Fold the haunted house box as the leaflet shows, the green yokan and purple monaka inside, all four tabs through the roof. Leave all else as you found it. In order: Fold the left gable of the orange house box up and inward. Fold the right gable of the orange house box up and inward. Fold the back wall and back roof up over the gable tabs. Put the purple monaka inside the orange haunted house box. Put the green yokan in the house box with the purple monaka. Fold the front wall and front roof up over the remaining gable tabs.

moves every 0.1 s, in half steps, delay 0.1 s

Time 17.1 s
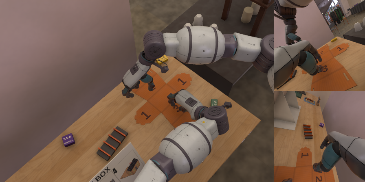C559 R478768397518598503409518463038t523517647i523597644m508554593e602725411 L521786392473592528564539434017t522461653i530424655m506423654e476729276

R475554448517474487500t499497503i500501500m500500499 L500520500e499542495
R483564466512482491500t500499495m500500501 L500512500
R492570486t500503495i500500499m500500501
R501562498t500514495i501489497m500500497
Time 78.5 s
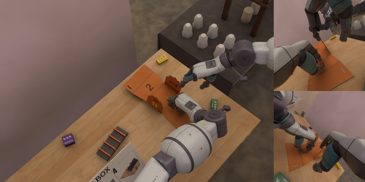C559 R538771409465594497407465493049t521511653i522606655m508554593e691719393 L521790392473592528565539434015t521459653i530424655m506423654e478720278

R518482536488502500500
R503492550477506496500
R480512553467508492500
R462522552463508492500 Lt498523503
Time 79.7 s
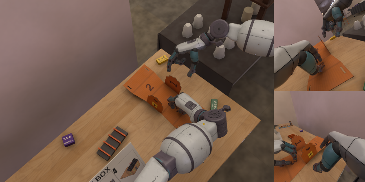C559 R523778436472575440405487528049t521511653i522606655m508554593e662735407 L521790392473592528565539435015t521459653i530424655m506423654e478720278

R462530547465510493500
R461538542464510495500
R462546533465508496500
R467558513473504498500
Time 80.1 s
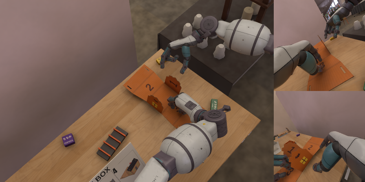C559 R516783442471561426406498535049t521511653i522606655m508554593e648743410 L521790392473592528565539435015t521459653i530424655m506423654e478720278

R472564493483502501500e467530501
R473550479491502504500
R471528478
R470512484
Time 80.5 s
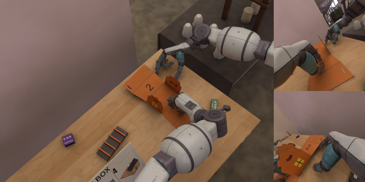C559 R511792439470554421407499536049t521511653i522606655m508554593e643748410 L521790392473592528565539434015t521459653i530424655m506423654e478720278

R467504489498500499500
R465500496
R468496499500500500500
R478484501
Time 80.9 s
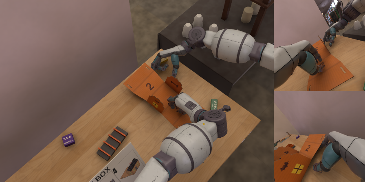C559 R504791437470553421407500536049t521511653i522606655m508554593e638749410 L521790392473592528565539434015t521459653i530424655m506423654e478720278

R490472501
R496464502
R498464503e505480503
R499478502
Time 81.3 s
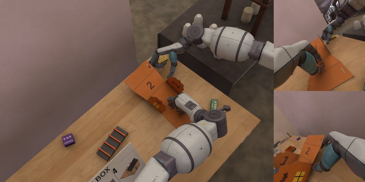C559 R503784437470554421407500536049t521511653i522606655m508554593e638747410 L521790392473592528565539434015t521459653i530424655m506423654e478720278

R499498502
R498522503
R497536505
R497544505
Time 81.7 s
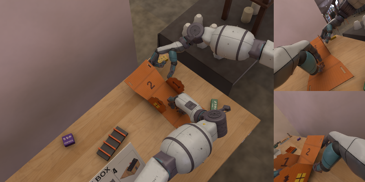C559 R503786437470554421407500536049t521511653i522606655m508554593e638747410 L521790392473592528565539435015t521459653i530424655m506423654e478720278

R495542504
R496530502
hold
hold
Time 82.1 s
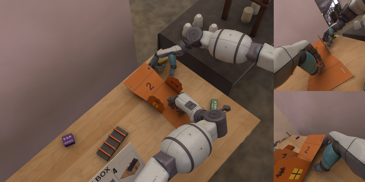C559 R502792437470554421407500536049t521511653i522606655m508554593e636750410 L521790392473592528565539434015t521459653i530424655m506423654e478720278

Lt499523503
hold
R498504503
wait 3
R495504501 L496526500 B499499500
R490504501 L491526499 B497497500
R485504498 L485526498 B495495500
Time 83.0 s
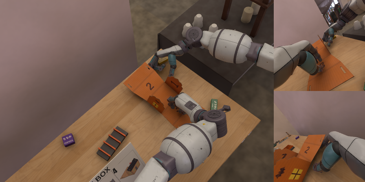C559 R502792437470554421407500536049t521511653i522606655m508554593e636750410 L521790392473592528565539434015t522459653i530424655m506423654e478720278

R480504498 L481526496 B493493500
R475504495 L476526493e489504487 B492491500
R473502495 L472526493e489502487 B491490500
R471502494 L470526491e487504483 B490489500
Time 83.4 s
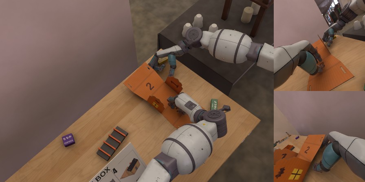C559 R502792437470554421407500536049t521511653i522606655m508554593e637751411 L521790393473592528565539435016t522460653i530424655m506423654e480719276

R470504496 L470526491e487508483 B489489500
R468504495 L469526493e487508483 B489488501
R471506494 L472526493t499522503e487508483 B490489500
R474504494 L474526494e491508488 B491490500
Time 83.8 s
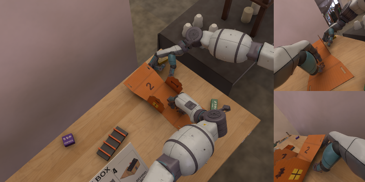C559 R502792437470554421407500536049t521511653i522606655m508554593e638752413 L521790393473592528565539434016t521460653i530424655m506423654e483719274

R477504496 L476526493 B492492500
R480504498 L481526493 B494494500
R486504501 L486526496 B496496500
Lt499522503 B498497500
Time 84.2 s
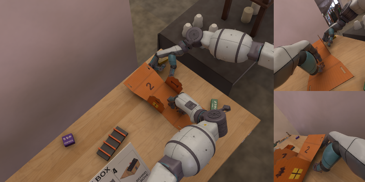C559 R502792437470554421407500536049t521511653i522606655m508554593e639752414 L521790392473592528565539435015t521459653i530424655m506423654e485719272

hold
hold
hold
L499500502500500500500
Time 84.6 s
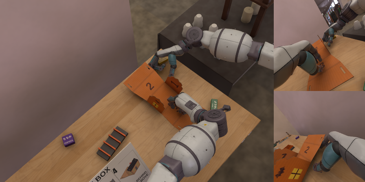C559 R502792437470554421407500536049t521511653i522606655m508554593e639752414 L521790393473592528565539434016t521460653i530424655m506423654e485719272

L499490502
L500480500t500518502e499486497
L498474499501500503500t500509501e501476498
L496466502505498508500t501494500i500502500m500501500
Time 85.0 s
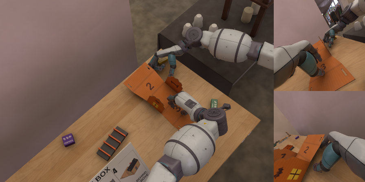C559 R502792438470554421407500536049t521511653i522606655m508554593e639752414 L521786393473592528565539435035t521479656i530424655m506423654e485716271

L490474508514496515500t501482498i500504500m500504500
L486486515522494522500t500480498
L483494518524494526500t501483496i500505498m500502499e514508523
L483498520526494527500t500496499i500501500m500501500e519506527
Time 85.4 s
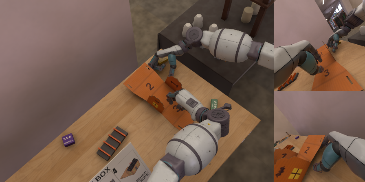C559 R502792438470554421407500536049t521511653i522606655m508554593e639752414 L517781396458581540559558444008t522457653i530429654m506427654e487716274

L479504523522494525500t500499499m500499500e517520526
L475512527518494520500t500493498i500505499m500503499e509544517
L468522530512496512500t500501500i500499500m500501500e501560505
L465528528t500500501i500500499e498548499
